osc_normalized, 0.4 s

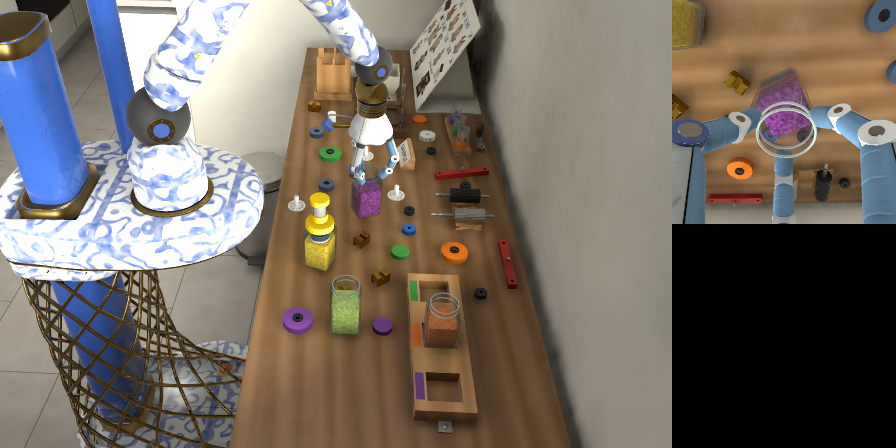R 446 161 144, 0 0 -100, 51 86 1, 45, tips 0 -30 146, 29 17 147, -24 14 146. Base. Camera 415 -1000 943, -3 77 -63, 100 4 1

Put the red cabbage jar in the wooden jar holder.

[0.143, -0.488, 0.262, 0.004, 0.006, -0.110, 0.58, 0.000, 0.000, 0.000, 0.000, 0.000, 0.000, 0.000, 0.000, 0.000, 0.000, 0.000, 0.000]
